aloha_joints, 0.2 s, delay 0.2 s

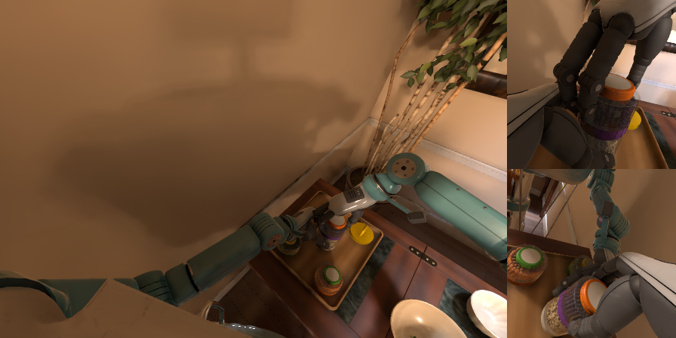R joints 58 30 -66 80 95 -76 -70, 435 -100 111, 0 -1 -100, -33 94 -1, 60, tips 15 10 125, 21 85 125, 4 85 125. L joints 13 4 -40 87 21 -33 52, 435 -93 50, 0 -79 -62, -100 0 0, 61, tips 15 -9 124, 21 -85 125, 4 -85 125. Torso joints 473. Base. Camera 101 25 621, 65 22 -72, 31 -95 0
[0.227, 0.068, -0.693, 1.518, 0.372, -0.581, 0.903, 0.63, 0.015, -0.009, 0.124, 0.021, -0.085, 0.125, 0.004, -0.085, 0.125, 1.015, 0.521, -1.156, 1.399, 1.654, -1.319, -1.213, 0.63, 0.015, 0.010, 0.125, 0.021, 0.085, 0.125, 0.004, 0.085, 0.125, 0.473, 0.000, 0.000, 0.000]

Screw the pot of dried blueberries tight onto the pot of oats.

[0.225, 0.066, -0.692, 1.517, 0.368, -0.580, 0.904, 0.48, 0.016, -0.036, 0.120, 0.021, -0.066, 0.123, 0.004, -0.074, 0.123, 0.856, 0.696, -1.118, 1.813, 1.093, -0.984, -0.123, 0.47, 0.017, 0.042, 0.118, 0.020, 0.065, 0.123, 0.004, 0.073, 0.123, 0.473, 0.000, 0.000, 0.000]
